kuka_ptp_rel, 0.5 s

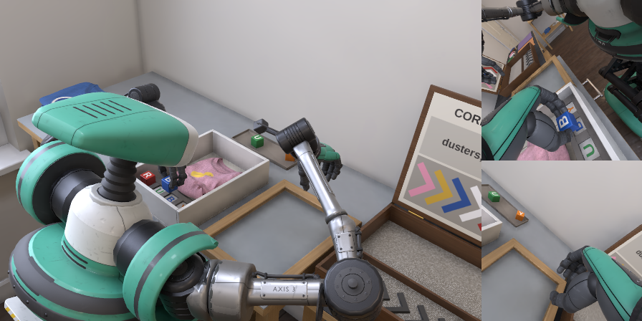R joints 124 61 -74 121 -104 85 -127, 544 -172 164, 9 1 -100, 99 12 9, 34, tips 15 22 125, 21 71 125, 4 71 125, -13 71 121, -28 74 109. L joints 71 60 -22 136 115 -91 -20, 353 129 105, 0 -1 -100, 4 100 -1, 25, tips 15 -26 124, 23 -66 125, 6 -66 126, -10 -42 56, -22 -42 51. Torso joints 90. Base. Camera -279 -724 873, 60 57 -56, 70 -72 2

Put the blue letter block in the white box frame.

R: GRIP(33.4)
L: PTP_REL {A1 -0.70, A2 0.20, A3 0.05, A4 0.17, A5 -0.20, A6 0.24, A7 -0.61}
L: GRIP(10.7)
